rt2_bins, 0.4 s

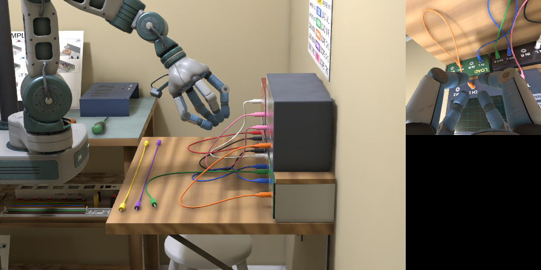R 537 -149 183, 57 -22 -79, 79 43 44, 29, tips 0 -24 158, 24 0 158, 0 24 157, -24 0 158. Base. Camera 568 -1697 604, -4 96 -29, 100 3 -2

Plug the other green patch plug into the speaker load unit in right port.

0 91 107 133 128 130 70 208 128 128 128 128 128 128 128 128 128 128 128 128 128 128 128
